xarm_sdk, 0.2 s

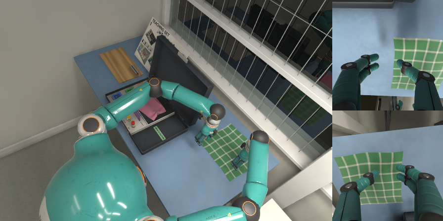R 632 -168 99, -1 0 -100, -100 4 1, 38, tips 0 -28 145, 12 27 146, -12 27 147. L 554 22 114, -3 1 -100, 100 -3 -3, 38, tips 0 28 145, 12 -27 147, -12 -27 146. Base. Camera 5 -327 1129, 38 47 -80, 84 -54 7
right.set_servo_cartesian([631.9, -167.6, 99.1, 179.6, -0.1, -92.5])
right.set_gripper_position(256)
right.move_thumb(0.0, -28.1, 145.3)
right.move_index(11.5, 27.0, 146.5)
right.move_middle(-11.5, 27.0, 146.7)
left.set_servo_cartesian([554.3, 22.4, 113.6, -178.5, -0.3, 88.1])
left.set_gripper_position(257)
left.move_thumb(0.0, 28.1, 145.5)
left.move_index(11.5, -27.2, 146.8)
left.move_middle(-11.5, -27.0, 146.2)
base.move(0.0, 0.0, 0.0)

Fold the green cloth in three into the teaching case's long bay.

right.set_servo_cartesian([631.8, -167.7, 98.8, 179.5, -0.1, -92.6])
right.set_gripper_position(258)
right.move_thumb(0.0, -28.2, 145.3)
right.move_index(11.5, 27.3, 146.1)
right.move_middle(-11.5, 26.7, 146.0)
left.set_servo_cartesian([601.3, 11.8, 103.4, -179.0, -0.2, 87.9])
left.set_gripper_position(256)
left.move_thumb(0.0, 27.7, 145.4)
left.move_index(11.5, -26.8, 146.8)
left.move_middle(-11.5, -26.6, 146.2)
base.move(0.0, 0.1, 0.0)
